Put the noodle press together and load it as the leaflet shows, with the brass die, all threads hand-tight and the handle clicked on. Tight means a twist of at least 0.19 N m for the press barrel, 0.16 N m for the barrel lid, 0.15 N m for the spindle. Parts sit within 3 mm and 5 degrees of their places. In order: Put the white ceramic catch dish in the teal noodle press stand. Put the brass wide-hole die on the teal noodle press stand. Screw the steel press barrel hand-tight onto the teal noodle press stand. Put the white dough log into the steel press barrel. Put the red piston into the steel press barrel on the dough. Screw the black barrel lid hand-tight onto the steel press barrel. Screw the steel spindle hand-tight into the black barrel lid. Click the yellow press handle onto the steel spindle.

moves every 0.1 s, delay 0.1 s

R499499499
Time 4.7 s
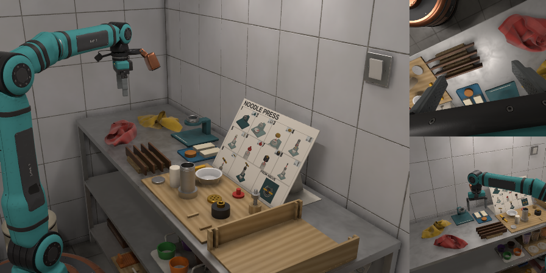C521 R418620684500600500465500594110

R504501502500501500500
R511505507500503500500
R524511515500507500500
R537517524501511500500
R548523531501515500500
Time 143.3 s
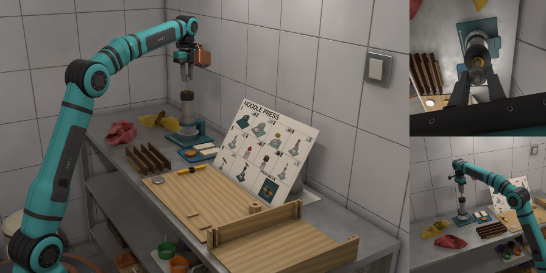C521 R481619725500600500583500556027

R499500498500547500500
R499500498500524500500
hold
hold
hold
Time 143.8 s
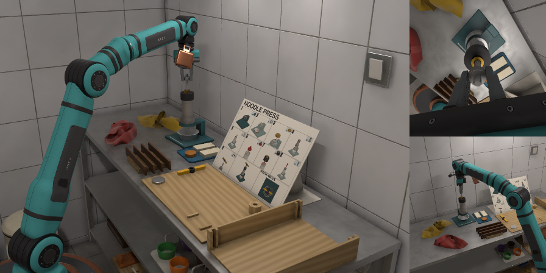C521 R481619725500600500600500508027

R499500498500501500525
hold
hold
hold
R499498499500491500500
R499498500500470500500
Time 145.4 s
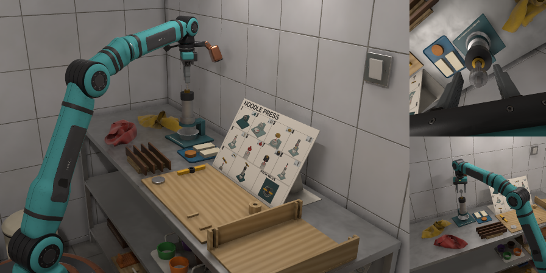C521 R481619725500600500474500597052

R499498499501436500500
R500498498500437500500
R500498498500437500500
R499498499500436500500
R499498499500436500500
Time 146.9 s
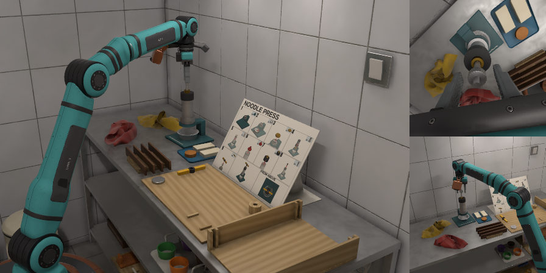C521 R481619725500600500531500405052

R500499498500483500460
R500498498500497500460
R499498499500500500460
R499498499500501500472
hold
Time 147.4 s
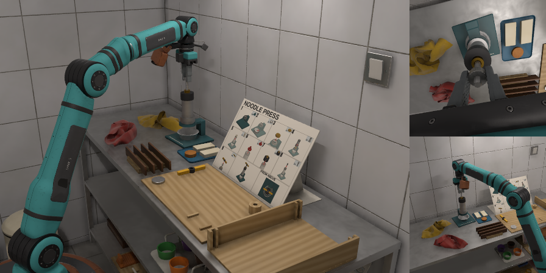C521 R481620725500600500554500416027

hold
R499498498500504500500
R499499498500523500500
R499499498500545500500
R500499498500560500500
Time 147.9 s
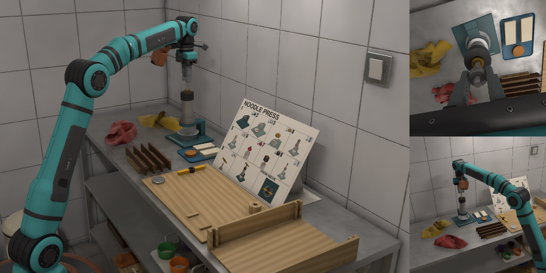C521 R481620725500600500538500408026

R500499498500564500500
R500499498500565500500
R499499498500565500500
R499499498500565500500
R499499498500565500500
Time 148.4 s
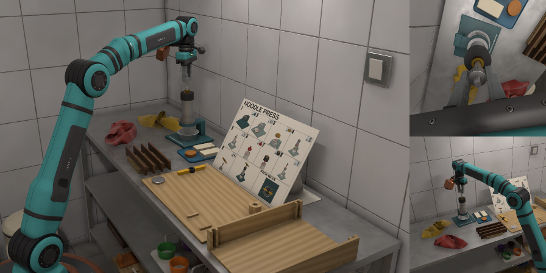C521 R481620725500600500441500419026

R499499498500565500500
R499499498500566500500
R499499498500566500500
R499499498500565500500
R499499497500565500500
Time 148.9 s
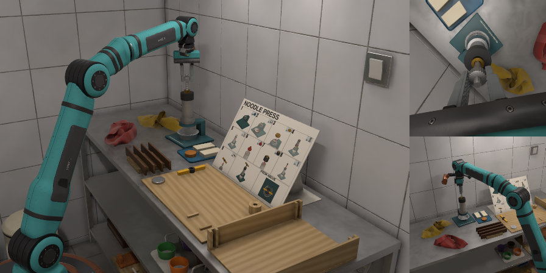C521 R481620725500600500401500511026

R499499497500565500500
R499499498500565500500
R499499498500565500500
R499499498500565500500
R499499498500566500500
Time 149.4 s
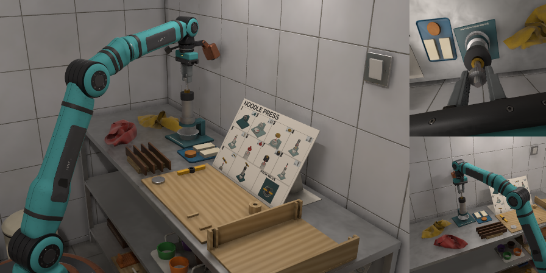C521 R481620725500600500459500591026

R499499498500565500500
R499499498500565500500
R499499498500565500500
R499499498500565500500
R499499498500565500500
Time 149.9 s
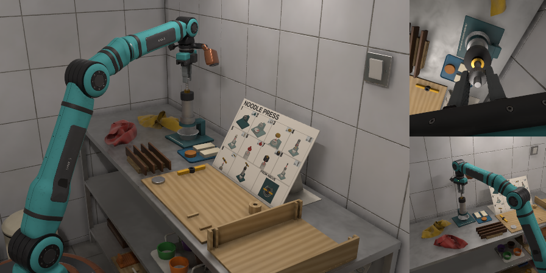C521 R481620725500600500559500581026

R499499498500564500500
R499499498500563500500
R499499498500546500500
R499499498500524500500
hold
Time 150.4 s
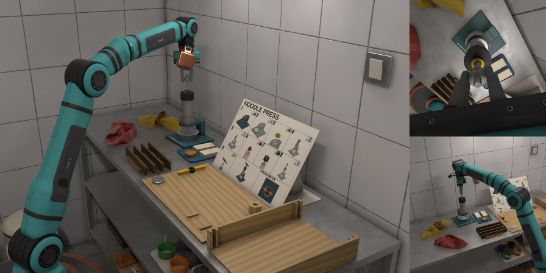C521 R481620725500600500600500503026

hold
hold
R499499499500499500525
hold
hold
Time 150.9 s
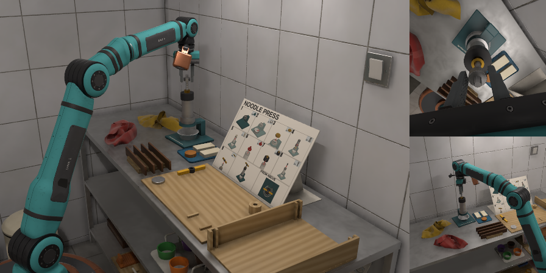C521 R481620725500600500600500501052

hold
R500498498500491500500
R500498498500470500500
R499498498500450500500
R499498499500439500500
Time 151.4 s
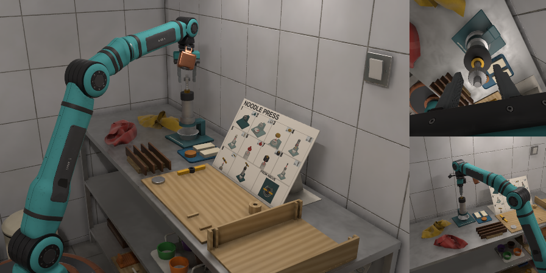C521 R481620725500600500595500532051

R499498499500436500500
R499498499500436500500
R499499499500436499500
R499499498501436499500
R499498498501436500500
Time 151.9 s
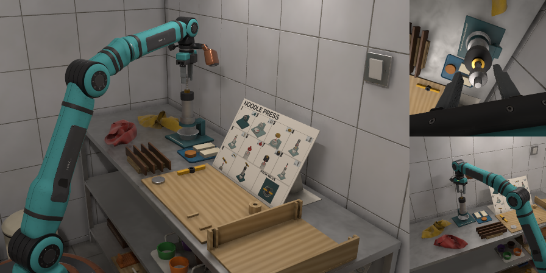C521 R481621725500600500521500598051

R500498498500436500500
R500498499500437500500
R499499499501437500500
R499498498501436500500
R499498498501436500500
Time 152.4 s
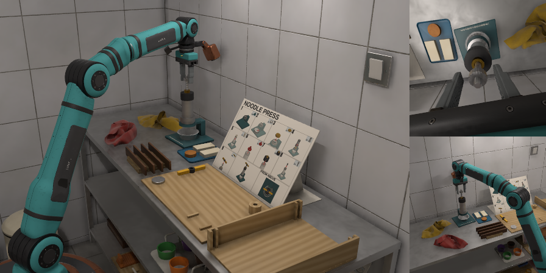C521 R481621725500600500434500575051

R500498499500436500500
R500499499500436500500
R500499499500436500500
R499498498500436500500
R499498498500437500500
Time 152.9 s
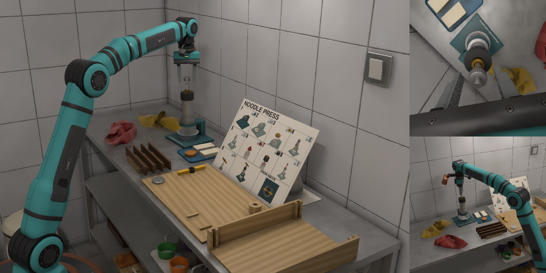C521 R481621725501600500404501472051

R499498499500437501500
R500498499500436501500
R500498499500436501500
R499498498500436500500
R499498498500436500500
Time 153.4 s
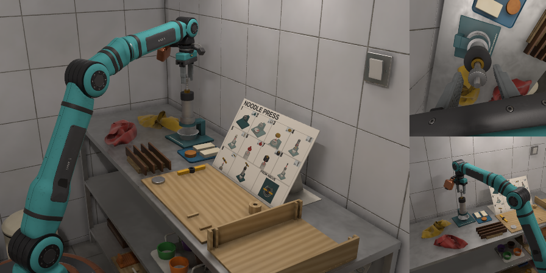C521 R481620725500600500475500403051

R499499499500436500500
R500499499499442500500
R499499499499462500500
R499498499500483500460
R499498499500496500460
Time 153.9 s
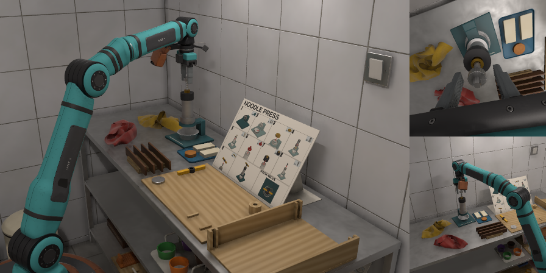C521 R481621725500600500547500412051

R500498498500500500460
R500499498500501500473
hold
hold
R499499498500523500500
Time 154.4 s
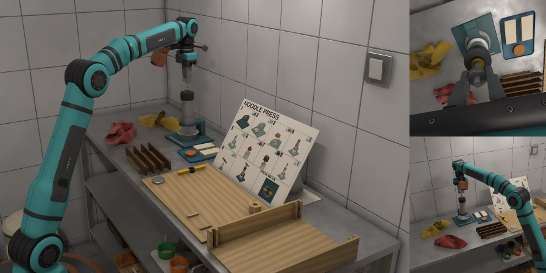C521 R481620725500600500548500412027

R499499498500546500500
R499499498500562500500
R500499498500565500500
R500499498500566500500
R500499498500566500500
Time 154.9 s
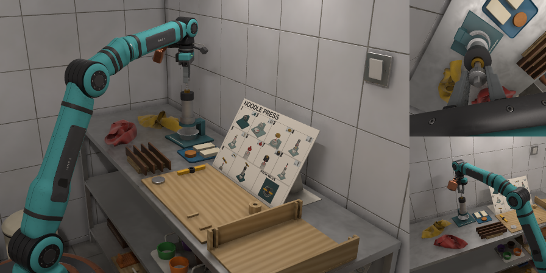C521 R481621725500600500463500407027

R500499498500565500500
R499499498500565500500
R499499498500565500500
R499499497500566500500
R499499497500566500500
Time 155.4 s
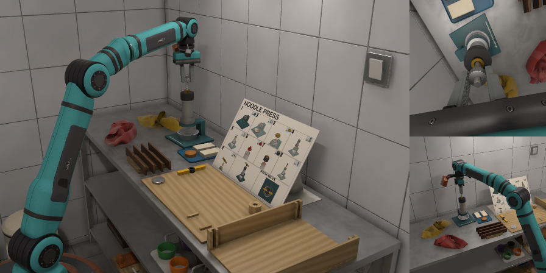C521 R481621725500600500401500485027

R499499497500566500500
R499499497500565500500
R499499497500565500500
R499499498500565500500
R499499498499566500500
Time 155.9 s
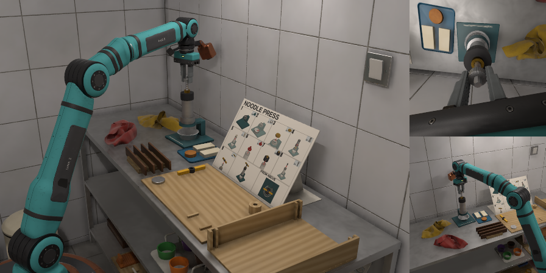C521 R481621725500600501437500578027

R499499498499566500500
R499499498500566500500
R499499498500565500500
R499499498500564500500
R499499498500565500500
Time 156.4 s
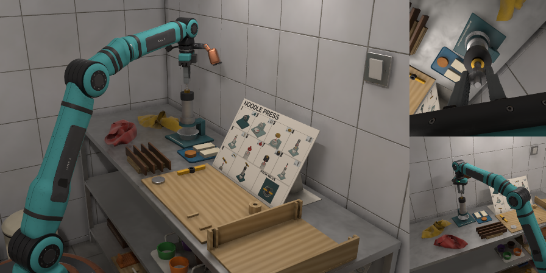C521 R481621725500600500537500593027

R499499498500565500500
R499499498500565500500
R499499498500564500500
R499499498500563500500
R499499499500546500500
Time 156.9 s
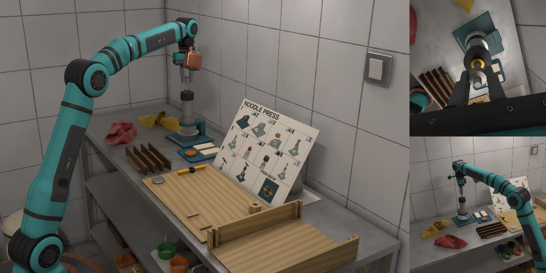C521 R481621725500600500597500525027

hold
R499499499500506500500
hold
hold
R499499498500500500525
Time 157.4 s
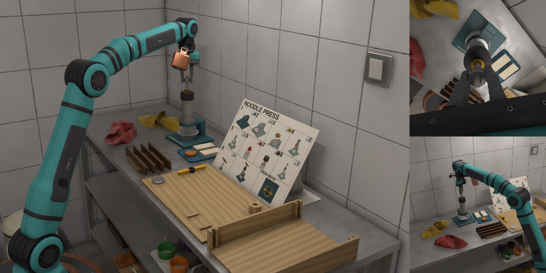C521 R481621725500600500600500495027

hold
hold
hold
R500498499501499500500
R500498499501482500500
R499498499500459500500
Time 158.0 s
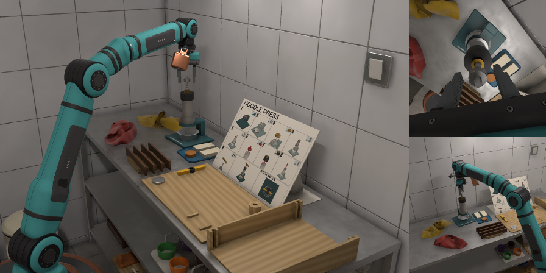C521 R481621725500600500600500497052

R499498499500442500500
R499498499500437500500
R500498498500436500500
R499498498500436499500
R499499499500436499500
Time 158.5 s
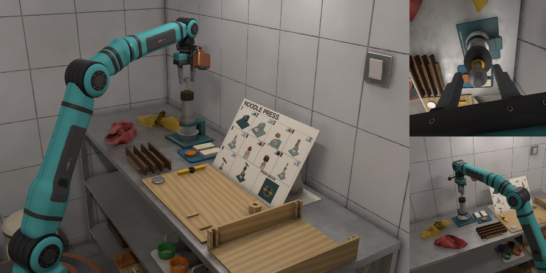C521 R481621725500600500563500577052

R499499499500436500500
R499499499500436500500
R500498498501436500500
R499498498501436500500
R499498498501436500500
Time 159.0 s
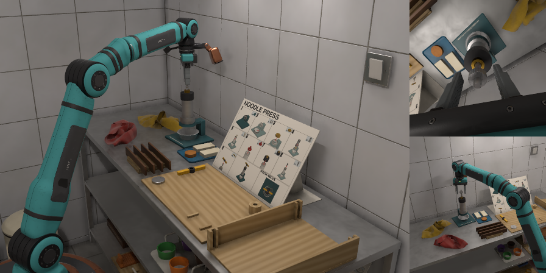C521 R481621725500600500466500594052

R499499499500436500500
R500498499500437500500
R500498499500437500500
R500498498501436500500
R499498498501436500500
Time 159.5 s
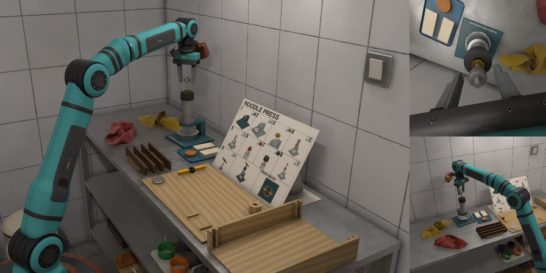C521 R481621725500600499402501519052

R499498498500436500500
R499498499500436500500
R500499499500436501500
R500498499500437501500
R500498499500437500500
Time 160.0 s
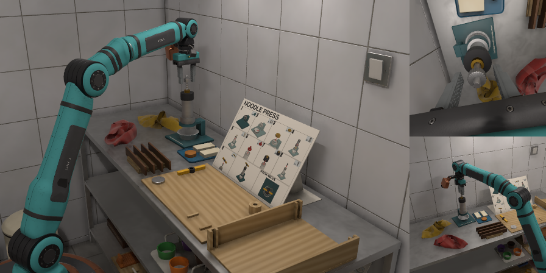C521 R481621725500600500434500425052

R499498499500436500500
R499498498499436500500
R499499498499436500500
R499499499500451500500
R499499499500473500460
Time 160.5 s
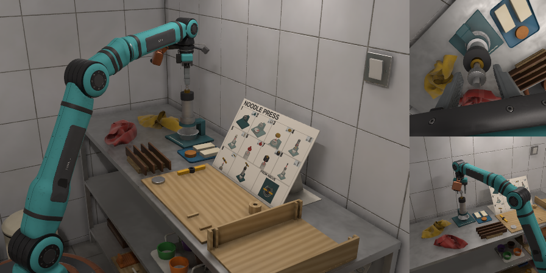C521 R481621725500600500529500404052

R499498499500491500460
R500498499500499500460
R500498498500501500473
hold
hold
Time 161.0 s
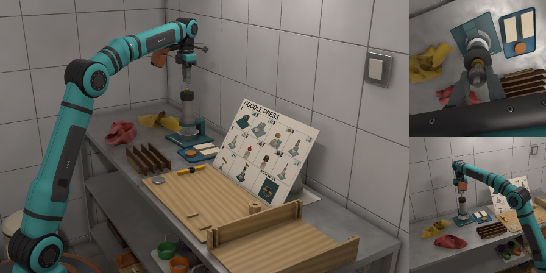C521 R481621725500600500543500410027

R500498498500523500500
R500498498500546500500
R500499498500562500500
R500499498500565500500
R500499498500566500500
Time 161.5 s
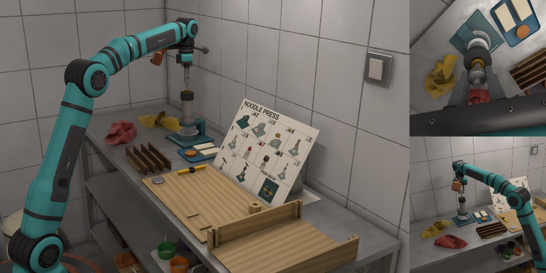C521 R481621725500600500498500400026

R500499498500566500500
R499499498500565500500
R499499498500565500500
R499499497500565500500
R499499497500566500500
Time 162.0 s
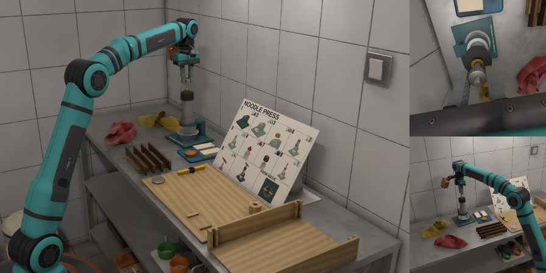C521 R481622725500600500408500461026

R499499497500566500500
R499499497500566500500
R499499497500565500500
R499499497500565500500
R499499497500565500500
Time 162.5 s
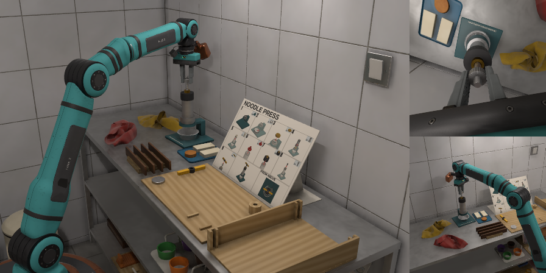C521 R481622725500600500420500560027

R499499497500566500500
R499499498500566500500
R498499498500566501500
R498499498500565501500
R498499498500565500500
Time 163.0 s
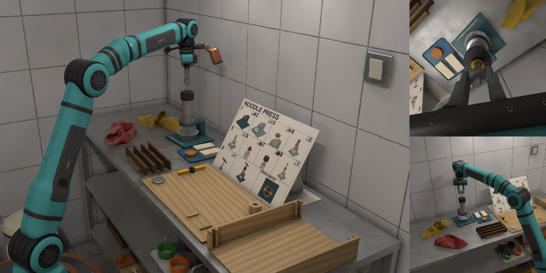C521 R481622725500600500512500599027

R499499498500565500500
R499499498500565500500
R499499498500565501500
R499499498500565500500
R499499499500563500500
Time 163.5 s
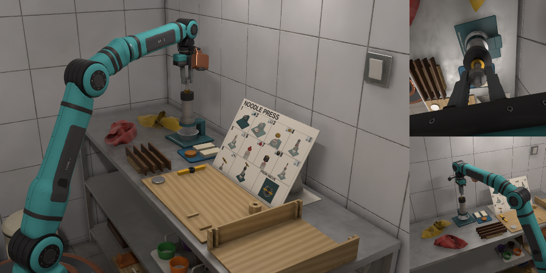C521 R481622725500600500592500540026

R499499499500546500500
R499499499500524500500
hold
hold
hold
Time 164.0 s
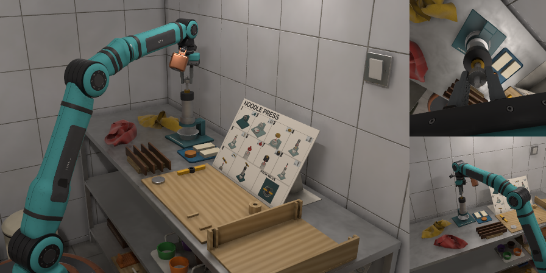C521 R481622725500600500599500489026

R499498499500500500525
hold
hold
hold
R500498498501491500500
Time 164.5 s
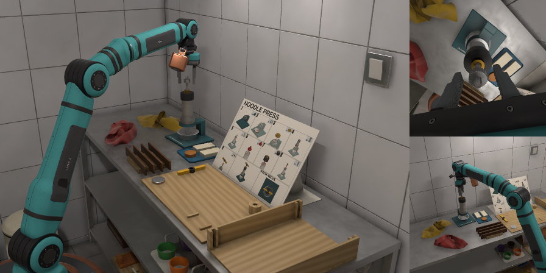C521 R481622725500600500599500489051

R500499498501470500500
R499499498500450500500
R499499499500439500500
R499498499500436500500
R500498499500436500500
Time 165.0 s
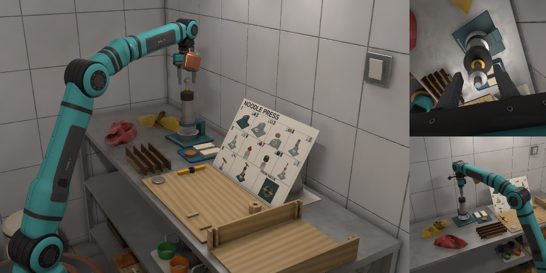C521 R481622725500600500587500549052

R499498498500436499500
R499498499500436499500
R499498498501436500500
R499498499501436500500
R500499498501436500500
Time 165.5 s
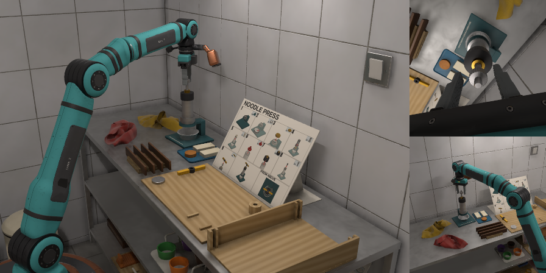C521 R481622725500600500512500599052

R499498499500436500500
R499498498500436500500
R499498499500436500500
R500498498501436500500
R500498499501437500500
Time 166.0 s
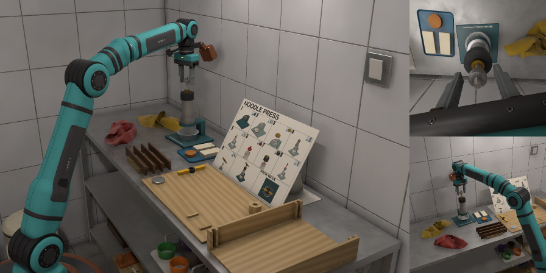C521 R481622725500600499415500553052

R500499498501437500500
R499499499500436500500
R499498498500436500500
R499498499500436500500
R500498499500436501500
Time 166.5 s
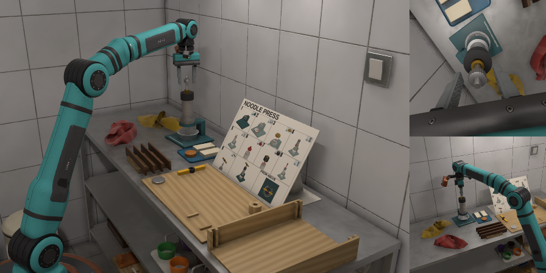C521 R481622725501600500411501454052

R500499499500436501500
R500499499500437500500
R499498498500437500500
R499497498499436500500
R499498499499441500500
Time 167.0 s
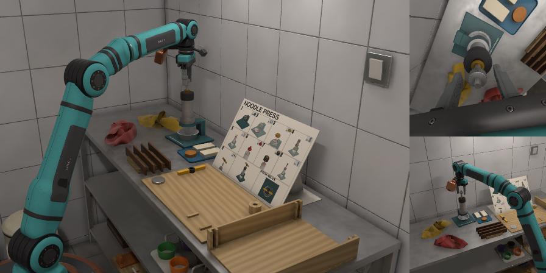C521 R481622725500600501493501400052

R499499499500461500500
R499499499500483500460
R499498498500497500460
R500499499500500500460
R499498499500501500469
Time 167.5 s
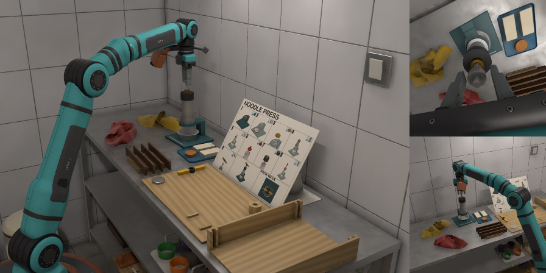C521 R481622725500600500537500407027

hold
hold
hold
hold
R500498498500522500500
R500499498500545500500
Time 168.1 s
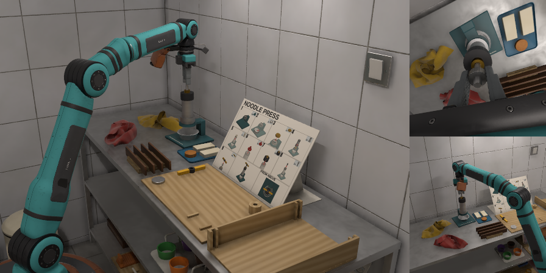C521 R481622725500600500536500407027

R500499498500560500500
R500499498500563500500
R500499498500563500500
R499499498500564500500
R499499498500563500500
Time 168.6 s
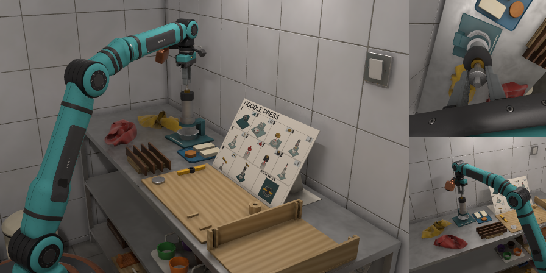C521 R481622725500600500446500416027

R499499498500563500500
R499499498500563500500
R499499497500564500500
R499499497500564500500
R499499497500563500500
